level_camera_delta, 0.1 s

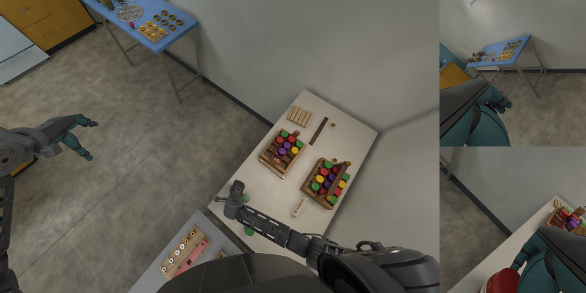R 88 906 64, 0 100 0, 44 0 90, 25, tips 15 16 124, 16 69 125, 6 44 72, -10 40 64. L -410 431 178, 0 100 0, 18 0 -98, 96, tips 15 12 123, 21 -106 124, 4 -106 125, -13 -107 122. Base. Camera 1782, 0 94 34, 100 0 0

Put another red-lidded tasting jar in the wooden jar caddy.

R500485500500500500485t502528493i503474491m500500497r500500497 L500500500
